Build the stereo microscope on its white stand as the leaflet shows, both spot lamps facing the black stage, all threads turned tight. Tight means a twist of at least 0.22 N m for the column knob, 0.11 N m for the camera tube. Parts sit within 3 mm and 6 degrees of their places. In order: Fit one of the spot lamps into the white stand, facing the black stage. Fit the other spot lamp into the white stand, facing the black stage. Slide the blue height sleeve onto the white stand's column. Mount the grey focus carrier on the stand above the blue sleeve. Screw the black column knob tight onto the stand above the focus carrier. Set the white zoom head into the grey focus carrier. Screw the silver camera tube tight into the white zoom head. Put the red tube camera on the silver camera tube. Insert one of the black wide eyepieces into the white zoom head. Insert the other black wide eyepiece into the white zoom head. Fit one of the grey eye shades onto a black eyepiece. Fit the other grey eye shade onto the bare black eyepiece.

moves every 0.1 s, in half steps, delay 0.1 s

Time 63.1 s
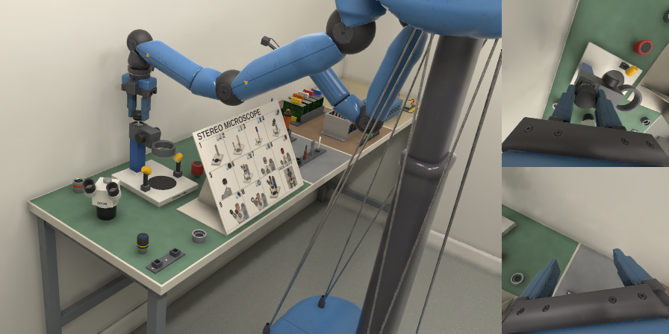C527 R514644705431564533509462592094e614651656 L431662631500600500592500461037e501616595

L500510500
L502512500
L502512500
L502504500498500500500
L502498498500500500500
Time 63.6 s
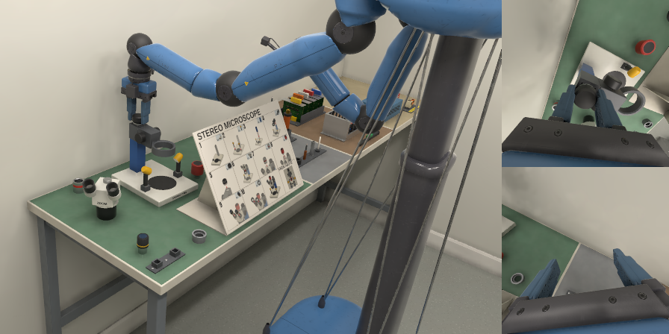C527 R514644705431564533509462592094e614651656 L431664632499600500592501461037e501617595

hold
hold
hold
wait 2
L502500498498516500500
L502502498498550500500
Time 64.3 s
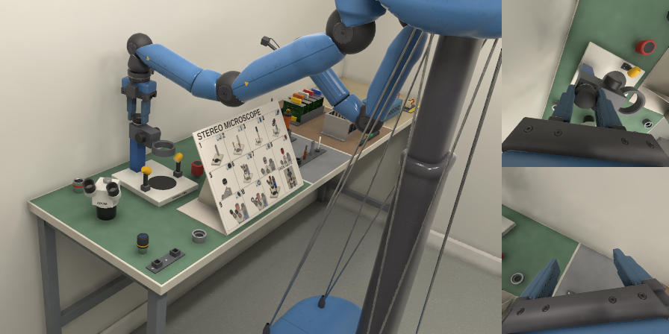C527 R514645705431564533509462592094e614651656 L431664632500600501591501460037e501617595

L502504498500574500500
L502506498500582500500
L502506498500582500500
L502504498500582500500
L502504498500584500500
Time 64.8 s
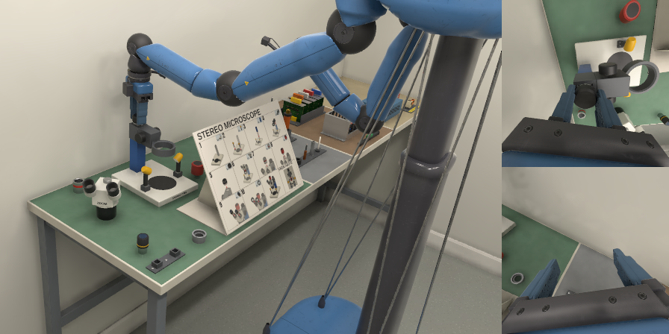C527 R514644705431564533509462592094e614651656 L431664632500600501544501410037e501616595

L502504498500584500500
L504504496500582500500
L504504496500582500500
L504504496498582500500
L504504496498584500500
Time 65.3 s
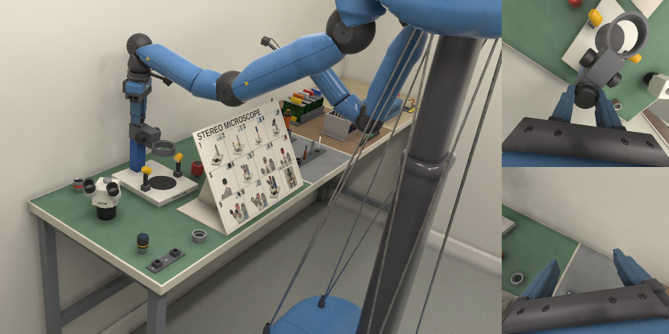C527 R514645705431564533509462592094e614651656 L431664632500600501468501405037e501617595

L504504496500584500500
L504504496498582500500
L504504496498582500500
L502502496498582500500
L502504496498582500500
